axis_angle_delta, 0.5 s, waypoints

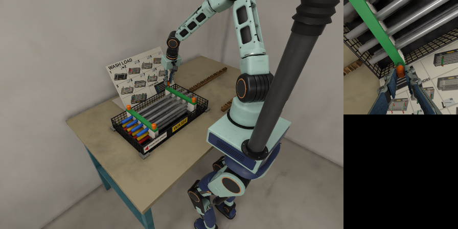R 563 -58 153, 26 -6 -96, 25 97 0, 20. Base. Camera -179 629 752, 55 -52 -65, -70 -71 -1

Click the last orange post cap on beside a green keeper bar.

position: 0.0 0.0 -2.1; rotation: 0.06 -0.82 0.57 0.1; gripper: 0.0
base: 0.0 0.0 0.0
